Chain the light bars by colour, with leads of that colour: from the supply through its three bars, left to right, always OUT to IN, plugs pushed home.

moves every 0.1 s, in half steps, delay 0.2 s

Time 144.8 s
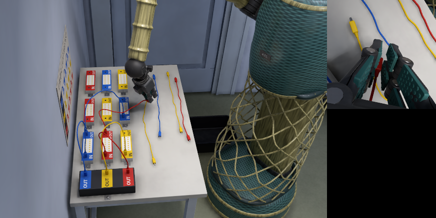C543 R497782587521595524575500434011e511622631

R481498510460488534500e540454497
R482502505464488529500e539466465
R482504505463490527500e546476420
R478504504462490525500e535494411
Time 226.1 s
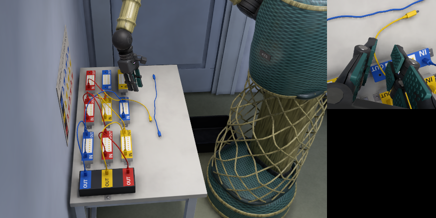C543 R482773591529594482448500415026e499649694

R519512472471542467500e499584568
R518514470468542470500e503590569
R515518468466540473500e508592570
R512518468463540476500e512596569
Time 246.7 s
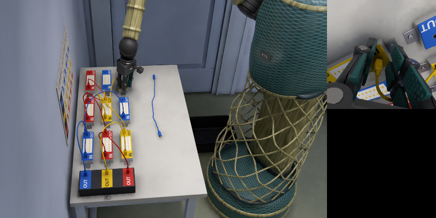C543 R466790615490599508436499423026e502634672

R511488491
R523478480498502499500
R541468453494506492500e508490507
R553462427489508485500e501502520
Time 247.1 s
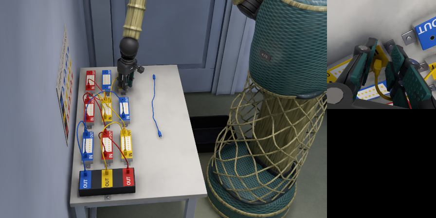C543 R468788613490599507436499423026e503632671

R550472422480514477500e490530545
R544488422470520468500e479560572
R540496424464522466500e474582581
R539498425462522467500e476590580
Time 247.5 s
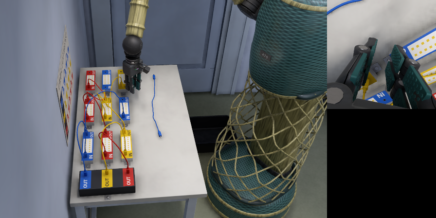C543 R479782597506600493428500430026e501637679

R540498424460522470500e479594575
R539498425458524472500e483598571
R539498428457524473500e486602568
R541502429456524475500e489608562
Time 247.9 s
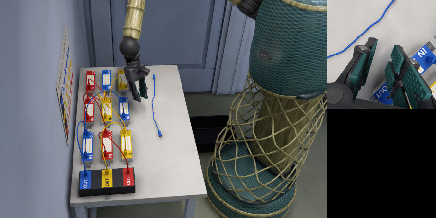C543 R488781581525590464418500443026e496655693

R539502431454522476500e492610557
R541502432453522478500e495608546
R536502444460520481500e497592534
R528504456468516488500e501586533
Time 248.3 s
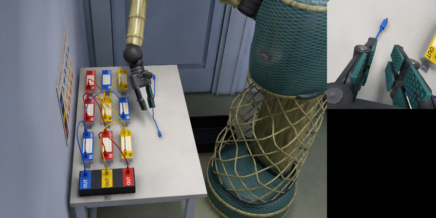C543 R497782565531569434410500457026e494676703

R524506460471514491500e504590532
R524508463474514490500e503588521
R524508463477512493500e502578513
R526512461481510494500
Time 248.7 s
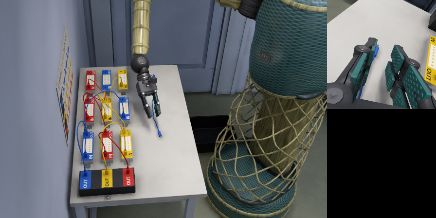C543 R503783556529551419406501467026e493693707

R527518460483508495500
R519522469487506497500e503570497
R514534481e501552490
R508526488497502500500e499530492
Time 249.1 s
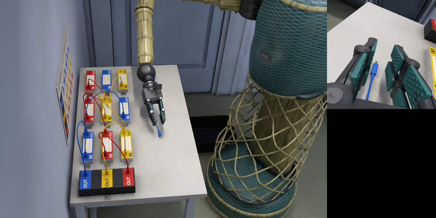C543 R508786548526540412404501472026e493708706

R505514497e501516498
hold
hold
hold
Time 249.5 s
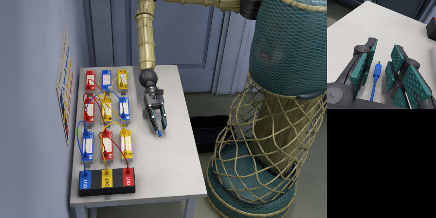C543 R509789547525539411404500473026e493712705

R500504497
R500508497502502501500
R498510499
R498510499502502501500
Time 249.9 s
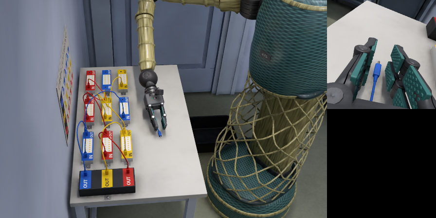C543 R509790547524540411404500473026e493712705

R500512497503502500500
R501512498
R500510500
R500510500
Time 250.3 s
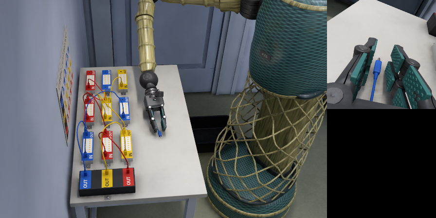C543 R509793546523541412403500475026e493713704

R501510498
hold
hold
hold
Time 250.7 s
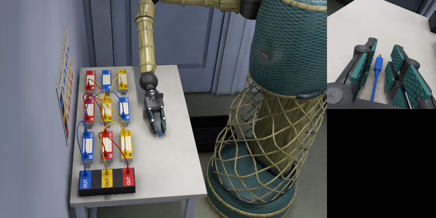C543 R509795546523541412403500475026e493715703

R500500500500500500474
R500500500
hold
hold
hold
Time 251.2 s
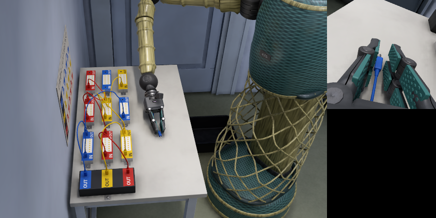C543 R509795546523541412403500475011e493715704

hold
R499478502
R496458505502500501500
R491460511506496502500
R485470514510490504500e489424485
